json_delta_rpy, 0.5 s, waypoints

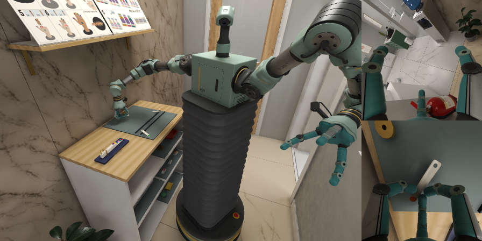R 356 -643 39, -1 0 -100, 0 100 0, 14, tips 0 -20 133, 10 8 131, -10 8 131. L 250 522 392, 90 -12 -41, -26 -92 -30, 142, tips 0 82 147, 71 -41 147, -71 -41 147. Base. Camera 761 600 732, -53 -68 -51, -78 63 -1

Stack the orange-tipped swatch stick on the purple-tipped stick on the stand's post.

{"right": {"position": {"x": 31.4, "y": 44.2, "z": 17.1}, "rotation": {"roll": -8.4, "pitch": -2.3, "yaw": 30.8}, "grip": 0.01, "thumb": {"thumb_x": 0.0, "thumb_y": 4.0, "thumb_z": -2.3}, "index": {"index_x": -1.3, "index_y": -2.7, "index_z": -1.5}, "middle": {"middle_x": 0.7, "middle_y": -1.9, "middle_z": -0.9}}, "left": {"position": {"x": 0.1, "y": -0.2, "z": 0.0}, "rotation": {"roll": -0.1, "pitch": 0.0, "yaw": 0.0}}, "base": {"forward": 0.2, "left": 0.1, "turn_left": 0.0}}
